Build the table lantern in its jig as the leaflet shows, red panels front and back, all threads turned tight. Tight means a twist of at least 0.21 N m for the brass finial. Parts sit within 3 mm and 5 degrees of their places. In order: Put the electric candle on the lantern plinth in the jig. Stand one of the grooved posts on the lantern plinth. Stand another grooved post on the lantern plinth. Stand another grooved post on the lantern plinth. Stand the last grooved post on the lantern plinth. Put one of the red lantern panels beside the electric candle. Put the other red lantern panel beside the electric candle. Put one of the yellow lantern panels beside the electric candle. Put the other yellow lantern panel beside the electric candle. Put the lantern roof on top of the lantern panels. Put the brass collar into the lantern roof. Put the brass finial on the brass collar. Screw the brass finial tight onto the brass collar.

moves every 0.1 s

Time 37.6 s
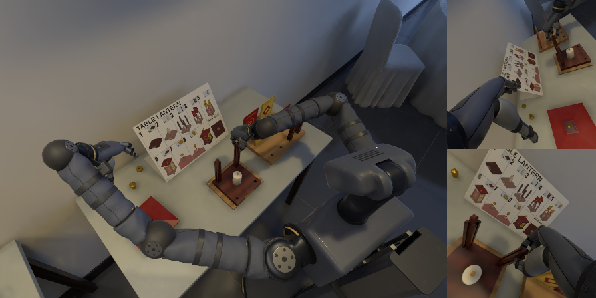C552 R515702409498600500430498572007t515532624i515563625m507545563r490543556l478541551e607657425 L418659355500600500461500408096t515512623i521394624m504394625r487393622l472396602e456658298

Rt500497500i500503500
Rt500496500i500504500
Rt500495500i500504500m500500502r500500503l500499502
Rm500500506r500499504l500498505
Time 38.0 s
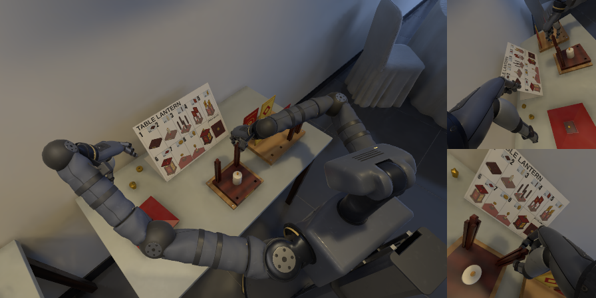C552 R515702409498600500430498572014t515527624i515568625m507545564r490543557l478541552e607657425 L418659355500600500461500408096t515512623i521394624m504394625r487393622l472396602e456658298

Rt500497500i500502500r500498507l500499504
R501498500m500500506
R501490500m500500502r500501503l500500502
R501481500m500500502r500500502
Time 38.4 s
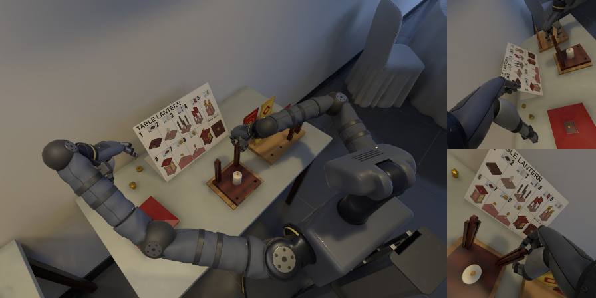C552 R515701408498600500430498572018t515524624i515570625m507544570r490541563l478540556e608656425 L418659355500600500461500408096t515512623i521394624m504394625r487393622l472396602e456658298

R501474500m500500502r500500502
R503471501t500498500i500502500l501500502
R516477509m500500502r500499501e518488502
R532486519e534494507
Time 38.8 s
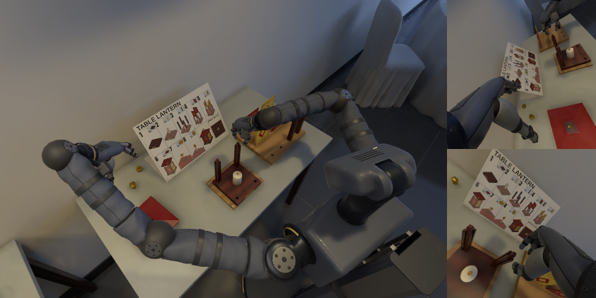C552 R518689410498600500430498572020t515523624i515571625m507544573r490541566l479540559e611651425 L418660354500600500461500408096t515512623i521394624m504394625r487393622l472396602e456658298

R542494525l500499501e544502510
R545499527m500499501e548507509
R545501526500500499500e549508506
R545502526e550511503
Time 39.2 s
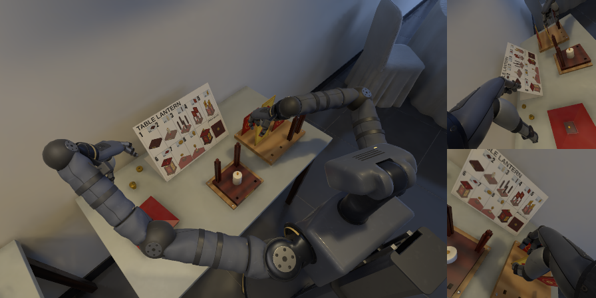C552 R537688421498600500430498572020t515522624i515572625m507543574r490540566l479539559e632653428 L419659355500600500461500408096t515512623i521394624m504394625r487393622l472396602e456658298

R545502526e549510499
R545502527499500499500
R546501527
R545502527500499499500
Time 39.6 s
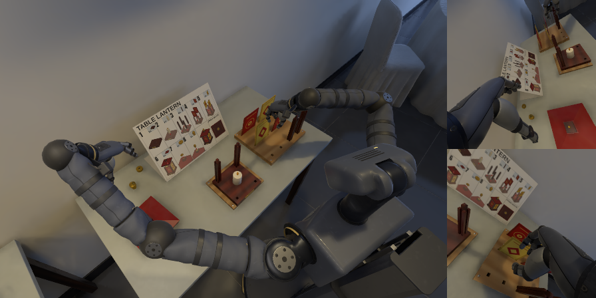C552 R557689433498600500430499572020t515522624i515572625m507543574r490540566l478539560e653659427 L418659355500600500461500408096t515512623i521394624m504394625r487393622l472396602e456658298

R545502526
R544501526500500499500
R543502525e536509484
R539502523e531507484
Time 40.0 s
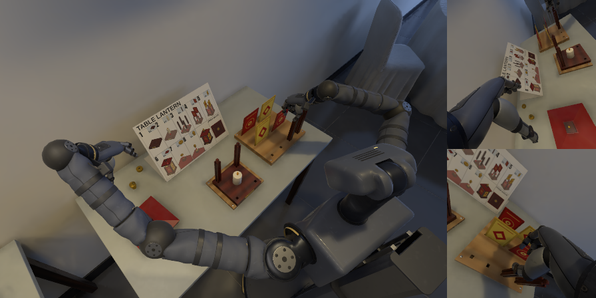C552 R574690443499600500430500571020t515522624i515572625m507543574r490540566l478539560e671664421 L418659355500600500461500408096t515512623i521394624m504394625r487393622l472396602e456658298

R529501517e522503487
R517500511e512504493
R508500505e505503497
R502500501500500499500e502500499
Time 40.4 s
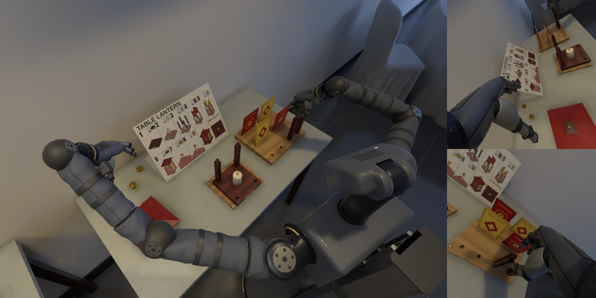C552 R585690449499600500430500571020t515522624i515572625m507543574r490540566l478539560e678666417 L418659355500600500461500408096t515512623i521394624m504394625r487393622l472396602e456658298

hold
hold
R500505500t500502500i499497500
R499511500i500498500
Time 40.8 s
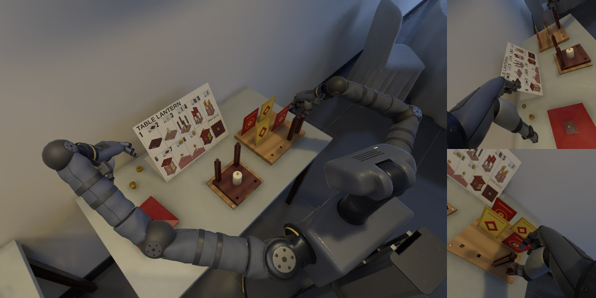C552 R585691449500600500430500571019t515523624i515571625m507543574r490540566l478539560e678666417 L418659355500600500461500408096t515512623i521394624m504394625r487393622l472396602e456658298

R499516500t501508499i501492499m500500498r500501498l500501498
R500519500501499500500t500501500i500499500m499500500r500501500l501500500
R501520500t501507499i501493499m500500499r500500499l501500499
R500519500500500500500t500499500i500501500m500500501r500500501l500500501
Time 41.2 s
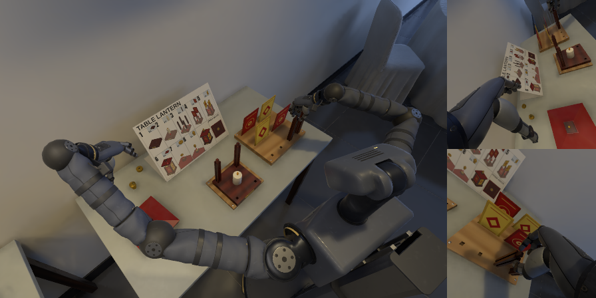C552 R585699449500600501429500571012t516528623i516566625m506543573r490541565l479539559e680668416 L418659355500600500461500408096t515512623i521394624m504394625r487393622l472396602e456658298

R500515499t500505499i500494499m500500499r500500499l500500499
R500509499t499501501i499499501m500500501r500500501l500500501
R500504500t499501501
Rt500499500i500501500
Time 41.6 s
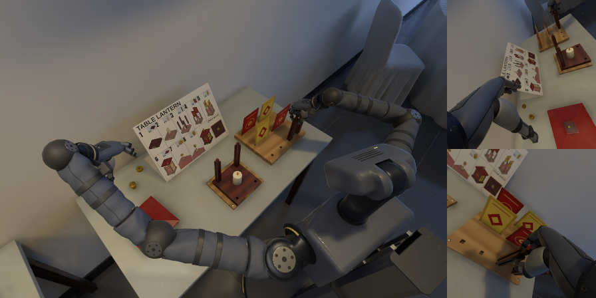C552 R585703449500600500429500571009t515530624i515564625m507543574r490540566l479539559e680670416 L418659355500600500461500408096t515512623i521394624m504394625r487393622l472396602e456658298

Rt501509498i502490497m500501498r500500498l500500499
Rt501516496i502484495m500500497r500500497l501500497
Rt501517495i502483495m500500497
Rm500500497r500500497l501500497
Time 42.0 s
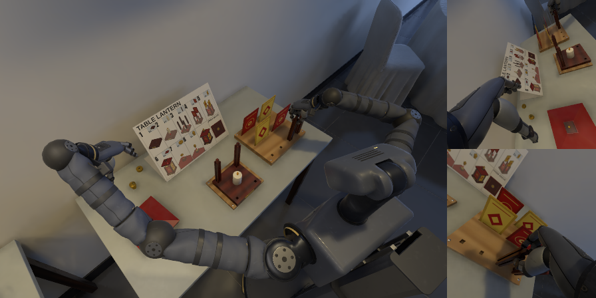C552 R585703449500600500429500571005t515532624i515562625m507543571r490540563l479539557e680670416 L418659355500600500461500408096t515512623i521394624m504394625r487393622l472396602e456658298

Rm500500497r500500497
Rt502516495m500500497l500500498
Rm500500497r500500497l500500498
Rt501511497i502490497m500500497l500500498
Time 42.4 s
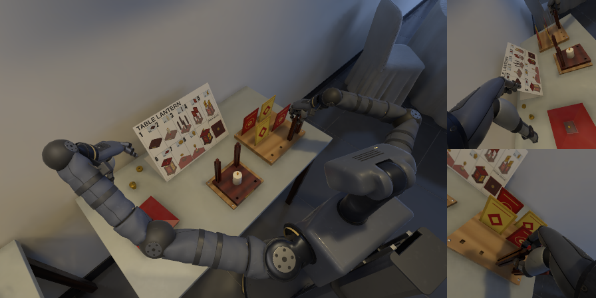C552 R585703449500600500429500571005t515532624i515561625m507544568r491540561l479539555e680670416 L418659355500600500461500408096t515512623i521394624m504394625r487393622l472396602e456658298

Rt500506498i501494498m500500497r499501497l500501498
Rm500500497
R500499500m500501498l500501499
R500491500r500501499l500501499
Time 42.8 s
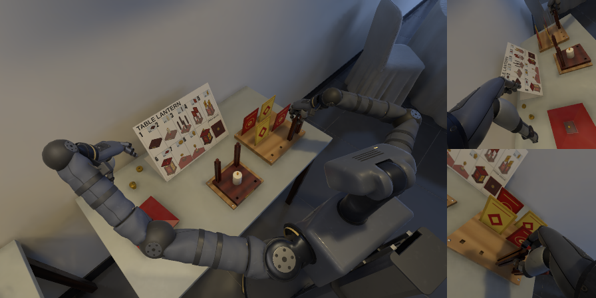C552 R585703449500600500429500571007t515531624i516562625m507544564r490541557l479540552e680670416 L418659355500600500461500408096t515512623i521394624m504394625r487393622l472396602e456658298

R499483498
R491480489
R482482478r500501499l500501499
R474488469500501500500e479486511
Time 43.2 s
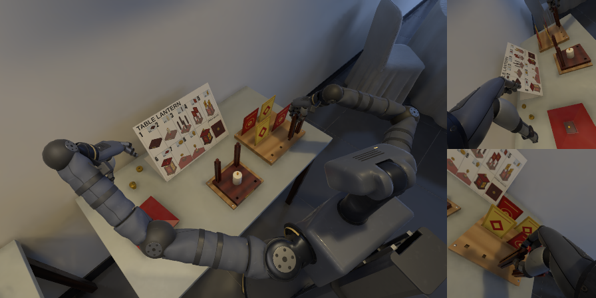C552 R582696446500600500429500571007t515531624i516562625m507544563r490542557l478541551e676667418 L419659355500600500461500408096t515512623i521394624m504394625r487393622l472396602e456658298

R469494463
R467497460500501500500
R467498460499501501500t501509498i501492498r500501500
R467499461t501511497i501490497
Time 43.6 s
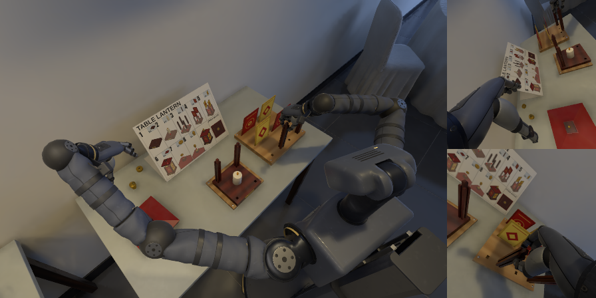C552 R569694430500600500430500572007t515531624i516562625m507544563r490542556l478542551e663662424 L418659355500600500461500408096t515512623i521394624m504394625r487393622l472396602e456658298

R467499461t502513496i502488496m500501499
R467499460500501501500t501514496i502486495e453483508
R467498460t502515495i503484494
R467499460t502516495
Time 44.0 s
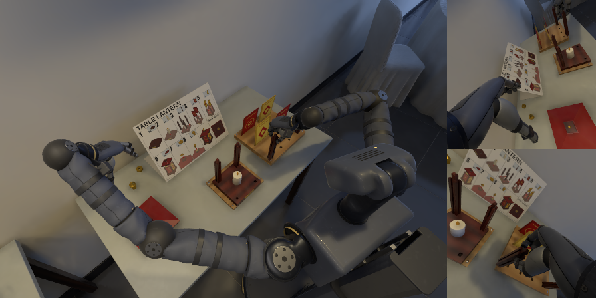C552 R552693410498600500431499573006t515532624i516561625m507545562r490543556l478542551e643655428 L418659355500600500461500408096t515512623i521394624m504394625r487393622l472396602e456658298

R467499460500501500500
R467499461t501516495
R467498460500501501500e447484489
R467498460
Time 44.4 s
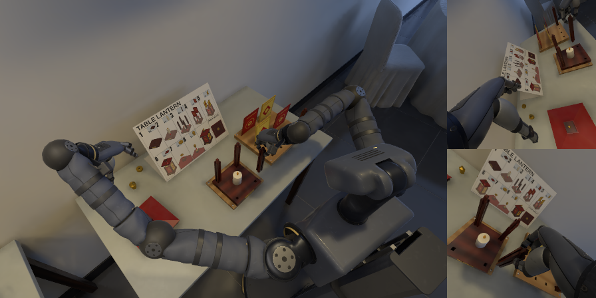C552 R538693393498600500432499574006t515532624i516561625m507545562r490543556l478542551e619649426 L418659355500600500461500408096t515512623i521394624m504394625r487393622l472396602e456658298

R468499460
R467499460499501501500
R467499461
R469500463
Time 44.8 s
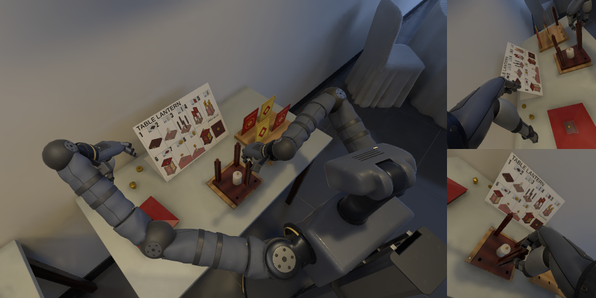C552 R523693376498600499433499575006t515532624i516561625m507545562r490543556l478542551e596645417 L418659355500600500461500408096t515512623i521394624m504394625r487393622l472396602e456658298

R473502466500500501500e464493474
R483505478e478493481
R493508490e491496491
R499505498e498498497
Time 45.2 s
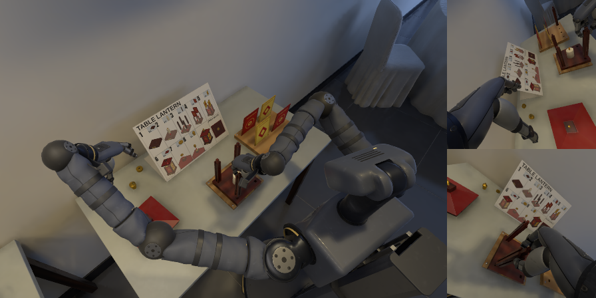C552 R515695366497600500434498575006t515532624i516561625m507545562r490543556l478542551e586643409 L418659354500600500461501408096t515512623i521394624m504394625r487393622l472396602e456658298

Re500498499
hold
R500500500
hold
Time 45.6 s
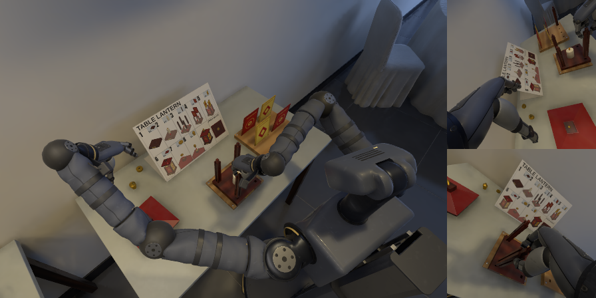C552 R515695366497600499434498575006t515532624i516561625m507545562r490543556l478542551e586642409 L418659355500600500461500408096t515512623i521394624m504394625r487393622l472396602e456658298

R500501500500499500500
R500502500500497500500
R500503500500495500500
R500504500500495500500
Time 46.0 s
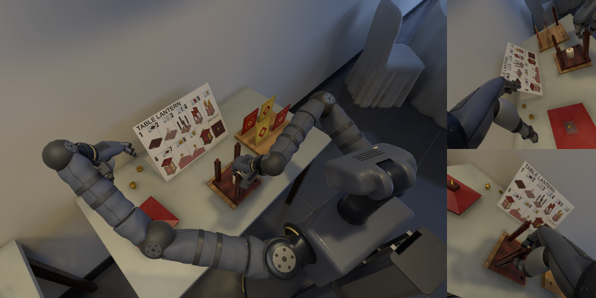C552 R514696366497600499430498572006t515532624i516561625m507545562r490543556l478542551e586643410 L418659355500600500461500408096t515512623i521394624m504394625r487393622l472396602e456658298

R500504500
R500504500
hold
R501501500
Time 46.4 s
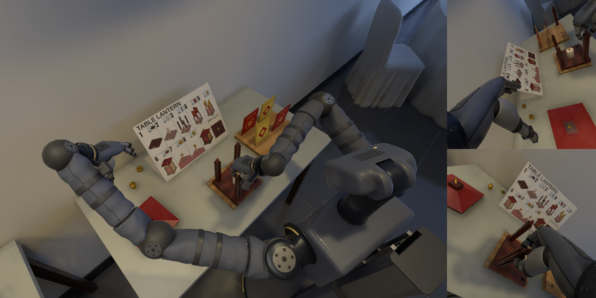C552 R514698366497600499429498570006t515532624i516561625m507545562r490543556l478542551e586644410 L418659355500600500461500408096t515512623i521394624m504394625r487393622l472396602e456658298

hold
Rt503516495
hold
R501501501
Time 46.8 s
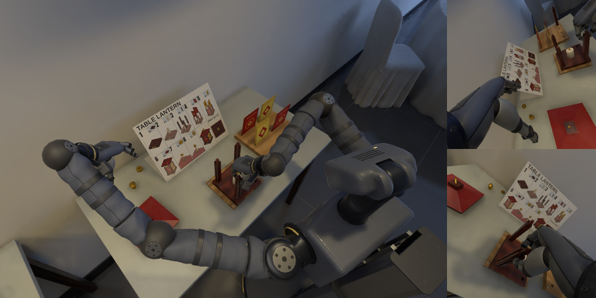C552 R515698366497600499429498570006t516532624i516561625m507545562r490543556l478542551e586644410 L418659355500600500461500408096t515512623i521394624m504394625r487393622l472396602e456658298

R502502501
R502503501
R501504500
R500505500
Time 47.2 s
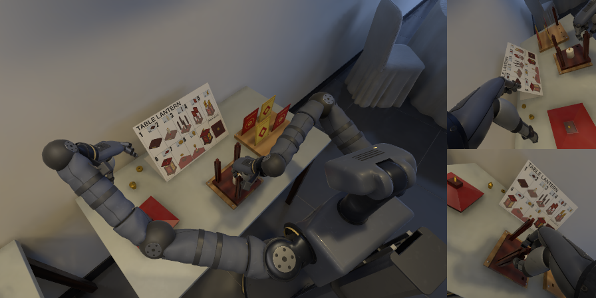C552 R515700366497600499429498570006t516532624i516561625m507545562r490543556l478542551e587645411 L418659355500600500461500408096t515512623i521394624m504394625r487393622l472396602e456658298

R500505500
R500505500
R500504500
Rt501516495
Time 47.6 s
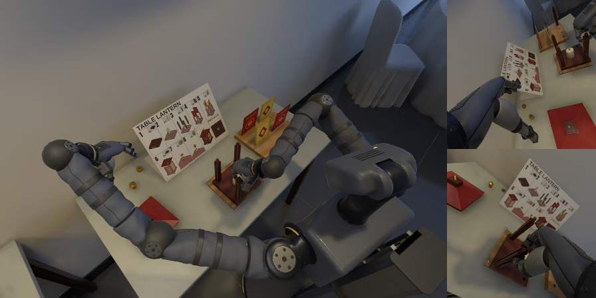C552 R515701366497600499429498570006t516532624i516561625m507545562r490543556l478542551e586646411 L418659355500600500461500408096t515512623i521394624m504394625r487393622l472396602e456658298

hold
hold
R500502500
R500504500t500512496i501488496
Rt500504499i500496499
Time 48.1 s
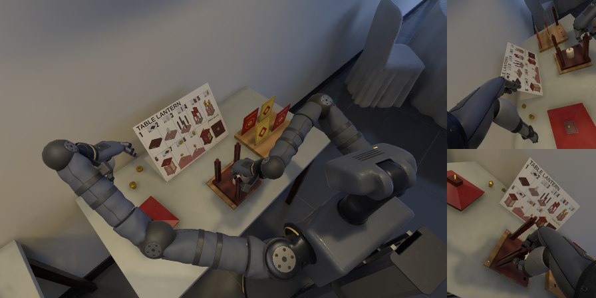C552 R515702366497600499429498570007t516532624i515562625m507545562r490543556l478542551e586647411 L418659355500600500461500408096t515512623i521394624m504394625r487393622l472396602e456658298

Rt500499500i500501500
Rt501498500i501502500
Rt501497500i501503500
Rt500496500i500504500
Rt499495500i499504500m500499505r500498503l500498504
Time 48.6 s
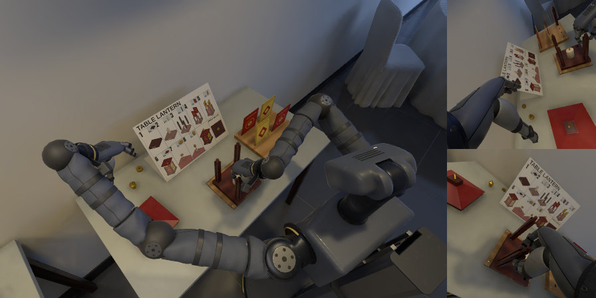C552 R515703366497600499429498570012t516528624i516566625m507545562r490543556l478542551e586647411 L418659355500600500461500408096t515512623i521394624m504394625r487393622l472396602e456658298

Ri499503500m500499506r500497504l500499503
Ri499502500m499500506r500500505l501498505
R501498500m499500506r500499504l501500503
R501490500t500499501m500499505r500500502l500500503
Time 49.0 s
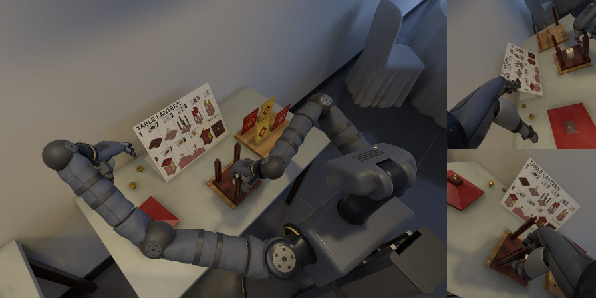C552 R515702366497600499429498570017t516525624i515569625m506544570r490541562l479540556e586647411 L418659355500600500461500408096t515512623i521394624m504394625r487393622l472396602e456658298

R501481500t499499501m500499504r500500502l500500502
R501474500m500500502r500500502
R503471502t500498500i500502501l500500501
R512476513m500500501r500500502l500500501
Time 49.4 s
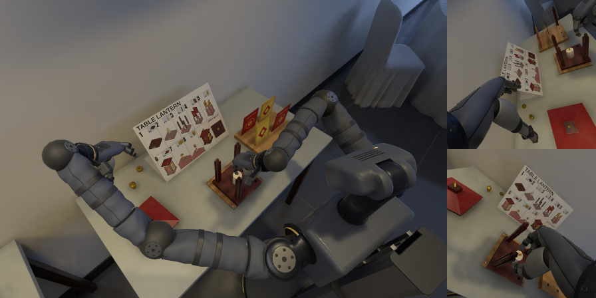C552 R516692366497600499429498570018t515523625i515570625m506543574r490541564l478540558e588642411 L418659355500600500461500408096t515512623i521394624m504394625r487393622l472396602e456658298

R522484526500500499500i500501500e532494517
R530493535r500500502e541499522
R534498539l501499501
R535500540
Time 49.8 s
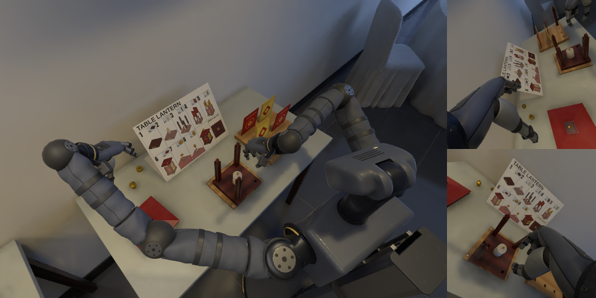C552 R529688382497600499429499570020t515522625i515571625m506543574r490541566l479539559e605642419 L418659355500600500461500408096t515512623i521394624m504394625r487393622l472396602e456658298

R534500540
R533501539500500499500
R534501539
R535501540e552512506
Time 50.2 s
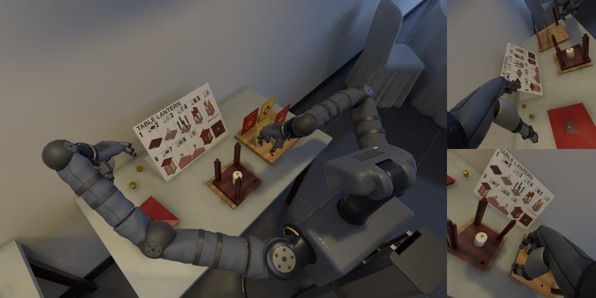C552 R544688400498600499429499570020t515522625i515571625m506543574r490541566l479539560e628649427 L418659355500600500461500408096t515512623i521394624m504394625r487393622l472396602e456658298

R534501540501500499500e553512503
R534501540e551514499
R534501539
R534501540
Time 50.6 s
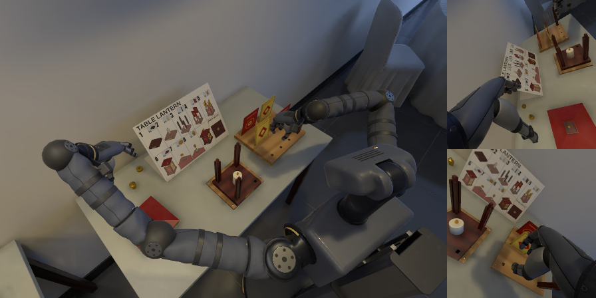C552 R559689417499600500429499570020t515522625i515571625m506543574r490541566l479539560e651655427 L418659355500600500461500408096t515512623i521394624m504394625r487393622l472396602e456658298

R534501540500501499500
R534501540
R534500540
R534501539e534510485
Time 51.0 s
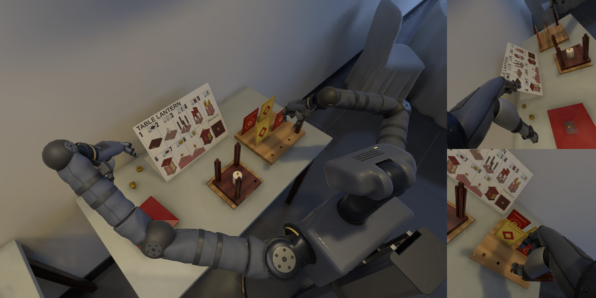C552 R574689435499600499429500571020t515522625i515571625m506543574r490541566l479539560e668662422 L418659355500600500461500408096t515512623i521394624m504394625r487393622l472396602e456658298

R534501539
R534501540
R534501540
R532501538501500499500
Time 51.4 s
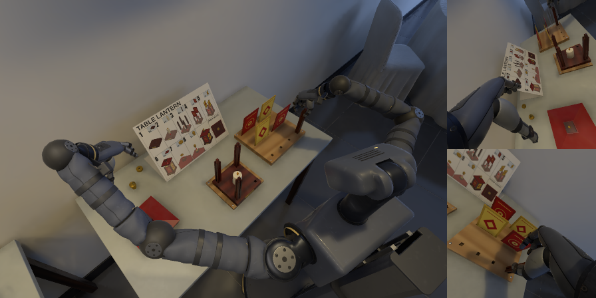C552 R589690452499600499429500571020t515522625i515571625m506543574r490541566l479539560e680666416 L418659355500600500461500408096t515512623i521394624m504394625r487393622l472396602e456658298

R529501534
R521500525
R513500515
R506500507
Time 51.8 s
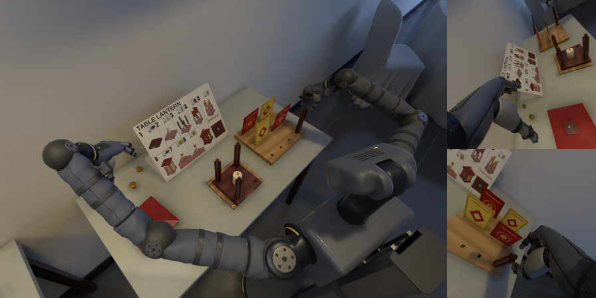C552 R597690461500600500429500571020t515522625i515571625m506543574r490541566l479539560e684668413 L418659355500600500461500408096t515512623i521394624m504394625r487393622l472396602e456658298

R502500502
hold
hold
R500505499t500503500i500498500
R500510499t500508499i501493499m500500499r500500498l500500499
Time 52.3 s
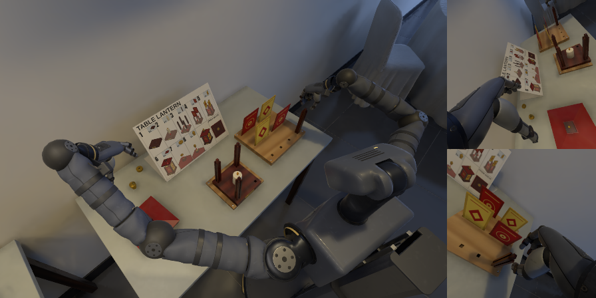C552 R598691461500600500429500571019t515523625i515571625m506543574r490541566l479539560e684669413 L418659355500600500461500408096t515512623i521394624m504394625r487393622l472396602e456658298

R500516499t500503500i500498500m500501500r500500499l500501500
R500519500t500508499i500493499m500500498r500500498l500500499
R500520500t499497500i499502500m500500501r500500501l500500501
R500519500t500502500i500498500
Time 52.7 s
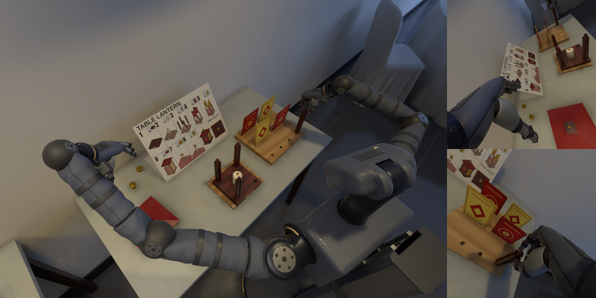C552 R598699461500600500429500571010t515529624i515565625m506543573r490540565l479539559e685671412 L418659355500600500461500408096t515512623i521394624m504394625r487393622l472396602e456658298

R500515500t500503501i500498501
R500510500t500504500
Rt500505500i500496500
R500501499t500505500i500498500
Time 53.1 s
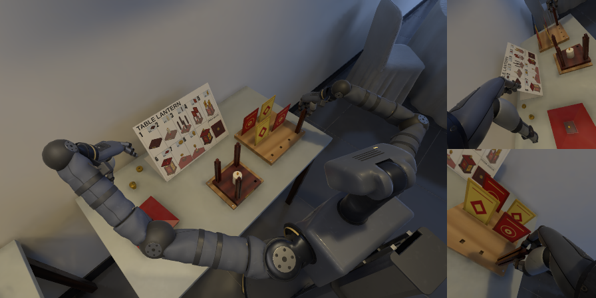C552 R598703461500600500429500571008t515531625i515564626m506543574r490541566l479539560e686672411 L418659355500600500461500408096t515512623i521394624m504394625r487393622l472396602e456658298

Rt501506498i501493498m500500499r500500499l500500499
Rt501512496i502486496m500500497r500500497l500500497
Rt501517494i503480493l501500497
Rt501514495i502485495m500500497r500500497l501501497
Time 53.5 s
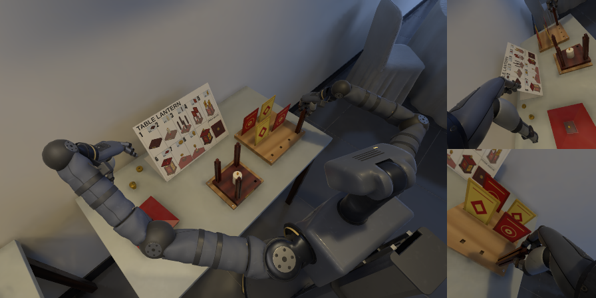C552 R598703461500600500429500571004t515533624i516562625m506543572r490540564l479539557e686672411 L418659355500600500461500408096t515512623i521394624m504394625r487393622l472396602e456658298

Rt500509497i501491497m500500497r500500497l501501497
Rt500508498i501492498m500500497
Rt501511497i502490497m500500497r499500497l500500498
Rt501513496i502488496m500500497l500500498
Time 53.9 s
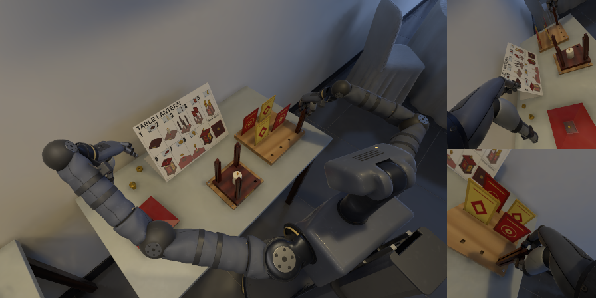C552 R598703461500600500429500571006t515532624i515562625m507544568r490540560l479540554e686672411 L418659355500600500461500408096t515512623i521394624m504394625r487393622l472396602e456658298

Rm500500497r500501497l500500498
Rt501508498i501493498m500500497r500501497l500501498
R500498500m500500497
R500491500m500501498r500501499l500501499e499494500
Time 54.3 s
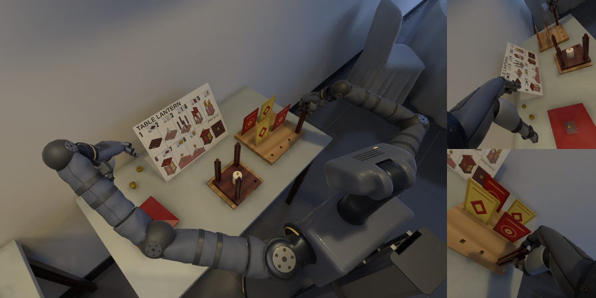C552 R598703461500600500429500571006t515532624i516562625m507544565r490541557l478541552e686672411 L418659355500600500461500408096t515512623i521394624m504394625r487393622l472396602e456658298

R498483498m500501498l500501499
R491480489499501500500
R483482479r499501499
R475488469500501500500
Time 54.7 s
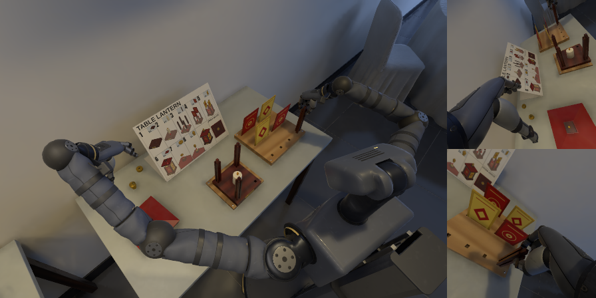C552 R595696458500600499430501571006t515532624i516562625m507545563r490542557l478542551e684669413 L419659355500600500461500408096t515512623i521394624m504394625r487393622l472396602e456658298

R469494463500501501500t501509497i501492497
R468497461500501501500
R468498461t501511497i501490497
R468498460499501500500t501512496i502488496e473489515
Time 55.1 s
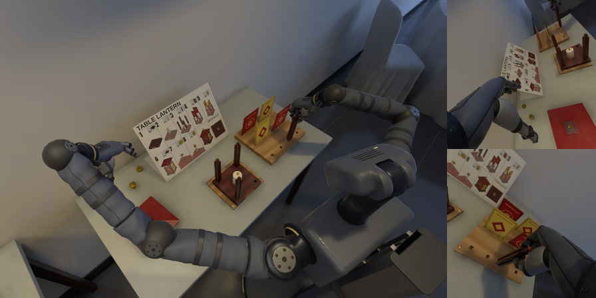C552 R580694440499600500431500572006t515533624i515563625m507545563r490543556l478542551e676666418 L418659355500600500461500408096t515512623i521394624m504394625r487393622l472396602e456658298

R467499460499502501500t501514496i502486496e468487515
R467499460t501515495i502484495e465484514
R468499460t502517494i503482494e461484513
R468498460500501500500t501517494
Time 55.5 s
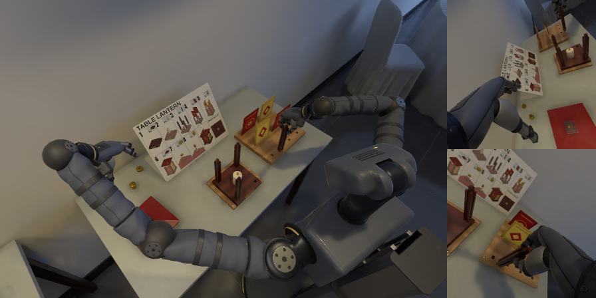C552 R566693423498600499432499574005t515533624i515562625m507545563r490543556l478542551e661660425 L418659355500600500461500408096t515512623i521394624m504394625r487393622l472396602e456658298

R468499460
R468499461499501501500
R468498461499501501500
R468498460500501501500
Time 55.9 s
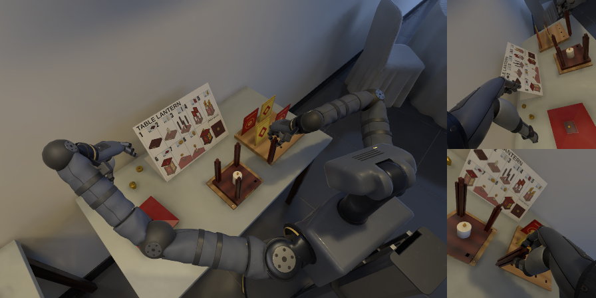C552 R551693406498600499434499575005t515534624i516562625m507545563r490543556l478542551e639654428 L418659355500600500461500408096t515512623i521394624m504394625r487393622l472396602e456658298

R468499460500501501500t502515495i502484495e446482494
R469500462t502517494i502483494
R473501467500501500500t502514495i501485495
R483505479t502516495i502483494
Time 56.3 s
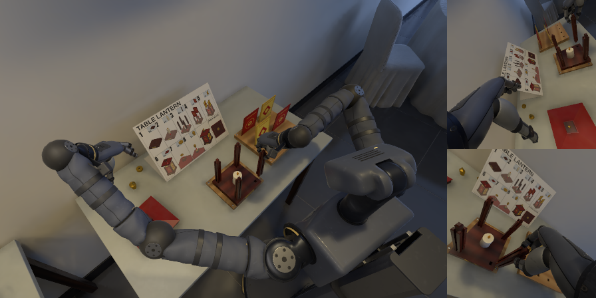C552 R538693389497600499435499576005t515533624i515562625m507545563r490543556l478542551e616647425 L418659355500600500461500408096t515512623i521394624m504394625r487393622l472396602e456658298

R493508491t502514496i502485495
R499506498t502512496i502487496
Rt501507498i501493498
hold
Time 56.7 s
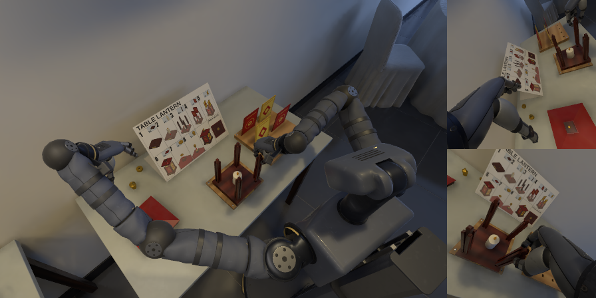C552 R536695387497600499435499576006t516533624i515563625m507545563r490543556l478542551e612648424 L419659355500600500461500408096t515512623i521394624m504394625r487393622l472396602e456658298

R500500499
Ri501492498
R500501500500497500500
R500501500500494500500
